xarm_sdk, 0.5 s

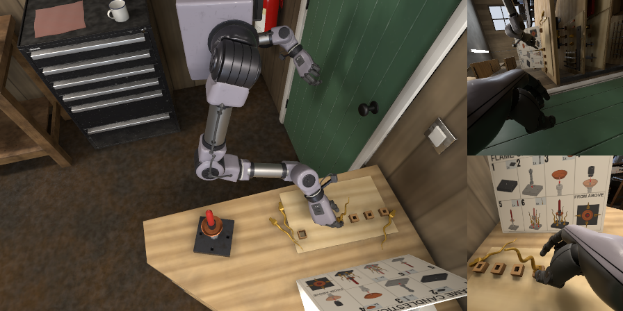R 391 -421 80, 64 10 -76, -2 -99 -14, 17, tips 15 24 124, 22 69 126, 5 44 74, -11 40 66, -27 38 60. L 416 173 170, 83 -14 -54, 16 99 -1, 33, tips 15 -23 124, 23 -70 125, 5 -70 125, -11 -40 66, -27 -38 59. Base. Camera 15 -765 1100, 2 52 -85, 100 -5 -1
right.set_servo_cartesian([390.8, -420.8, 79.6, -169.5, -39.0, -7.5])
right.set_gripper_position(154)
right.move_thumb(15.0, 23.9, 124.3)
right.move_index(22.4, 69.0, 125.6)
right.move_middle(5.0, 43.6, 74.1)
right.move_ring(-11.3, 40.3, 65.9)
right.move_little(-27.1, 37.7, 59.5)
left.set_servo_cartesian([416.2, 173.1, 169.6, -178.5, 57.6, 172.3])
left.set_gripper_position(291)
left.move_thumb(14.6, -22.5, 124.2)
left.move_index(22.6, -70.4, 125.1)
left.move_middle(5.0, -70.5, 124.8)
left.move_ring(-11.3, -39.9, 65.6)
left.move_little(-27.1, -37.9, 59.4)
base.move(0.0, 0.0, 0.0)

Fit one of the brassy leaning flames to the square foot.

right.set_servo_cartesian([400.3, -420.7, 59.3, -169.6, -38.9, -10.2])
right.set_gripper_position(155)
right.move_thumb(15.1, 23.9, 124.3)
right.move_index(22.6, 69.3, 125.6)
right.move_middle(5.0, 43.6, 74.2)
right.move_ring(-11.6, 40.8, 65.5)
right.move_little(-27.1, 37.7, 58.8)
left.set_servo_cartesian([416.5, 173.0, 169.4, -178.5, 57.6, 172.3])
left.set_gripper_position(293)
left.move_thumb(14.7, -21.9, 124.2)
left.move_index(22.9, -70.9, 125.1)
left.move_middle(5.0, -70.9, 124.8)
left.move_ring(-11.4, -39.9, 65.7)
left.move_little(-27.1, -37.9, 59.5)
